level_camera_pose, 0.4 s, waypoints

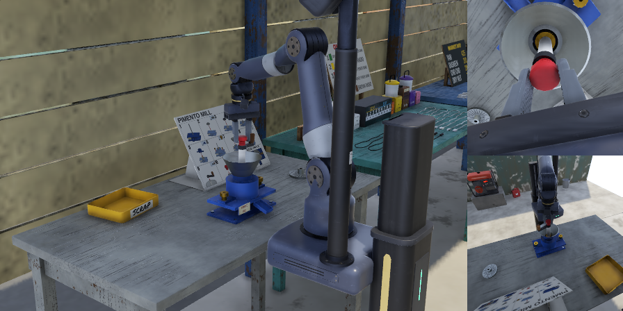R 25 557 2012, 0 100 0, -93 0 -37, 32. Base. Camera 817, 0 29 96, 100 1 0
R506639753500600500407500463032 B500500500

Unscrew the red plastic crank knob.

R506639753500600500407501463047
